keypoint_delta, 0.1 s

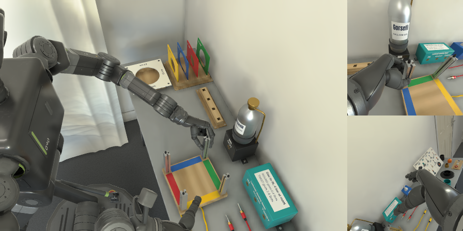R 91 659 208, 64 48 60, 69 -1 -73, 96, tips 15 -12 123, 21 106 124, 4 106 125, -13 107 122, -28 104 102. L 119 1016 605, 27 74 -62, -92 1 -38, 15, tips 15 -32 124, 24 -62 126, 6 -62 125, -10 -43 56, -21 -39 53. Base. Camera 1130, 0 80 59, 100 0 0

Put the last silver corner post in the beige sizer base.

R500500500 L501510501513500506486500495t501486495i499508498m500506497r500501500l501500500 B500500500
